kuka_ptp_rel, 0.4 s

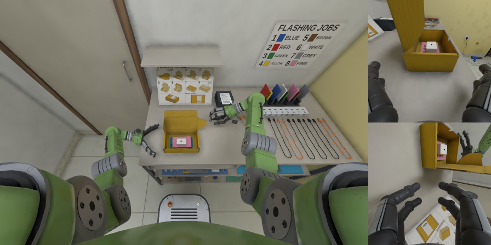R joints 20 25 34 27 94 -130 -60, 584 -186 121, -2 76 -64, -2 64 76, 36, tips 19 -26 146, 18 26 147, -18 26 146, -18 -26 146. L joints 28 8 39 20 108 -132 16, 473 167 51, 2 -94 -35, -100 -2 0, 126, tips 18 98 130, 18 -98 131, -18 -99 132, -18 99 131. Torso joints 803. Base. Head 0 56. Camera 106 0 797, 56 0 -83, 0 -100 0

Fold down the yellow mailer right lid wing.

R: PTP_REL {A1 -1.12, A2 -1.44, A3 1.24, A4 0.88, A5 -0.04, A6 0.61, A7 0.89}
R: GRIP(36.0)
L: PTP_REL {A1 -1.27, A2 -0.76, A3 -0.49, A4 0.97, A5 -0.70, A6 1.96, A7 -0.95}
L: SET_thumb({thumb_x 0.0, thumb_y -5.4, thumb_z 5.1})
L: SET_index({index_x 0.0, index_y 7.1, index_z 3.9})
L: SET_middle({middle_x 0.0, middle_y 6.5, middle_z 4.0})
L: SET_ring({ring_x 0.0, ring_y -6.9, ring_z 4.6})
